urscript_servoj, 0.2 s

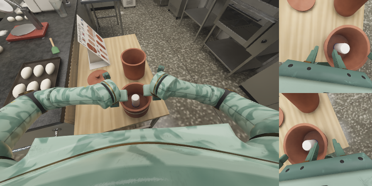R joints 44 28 -69 134 86 -145 138, 344 -91 210, 40 1 -92, 0 -100 -1, 46. L joints 54 29 -80 136 88 -140 146, 325 91 205, 38 1 -92, 2 -100 0, 46. Torso joints 431. Base. Camera 102 -4 650, 48 -4 -88, -7 -100 0
servoj([0.7749, 0.4875, -1.2002, 2.3450, 1.4980, -2.5236, 2.4053]) # right
rq_move(149) # right
servoj([0.9342, 0.5136, -1.3956, 2.3735, 1.5356, -2.4384, 2.5510]) # left
rq_move(148) # left
set_torso([0.431])
set_base([0.000, 0.000, 0.0000])

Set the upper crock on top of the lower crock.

servoj([0.7980, 0.4582, -1.2667, 2.3478, 1.5076, -2.5356, 2.4543]) # right
servoj([0.9350, 0.5115, -1.3967, 2.3719, 1.5365, -2.4394, 2.5517]) # left
set_base([0.000, 0.000, -0.0003])
